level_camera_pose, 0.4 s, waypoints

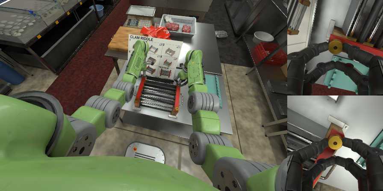R 289 667 490, 0 100 0, 96 0 27, 18, tips 18 -16 146, 18 18 146, -18 5 141, -18 -5 141. L -14 666 577, 0 100 0, 5 0 -100, 18, tips 18 17 146, 18 -17 146, -18 -5 141, -18 6 141. Base. Head 13 60. Camera 789, 0 87 50, 100 0 0
R572667373500600500596500527018t500500500i500500500m500500500r500500500 L497667394500600500505500400018t500500500i500500500m500500500r500500500 B500500500 E500500

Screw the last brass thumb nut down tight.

R570667373500600500596500473003t500520491i500471486m500484492r500516492 L497667397500600500453500412003t500476488i500535481m500521488r500479489 E499499
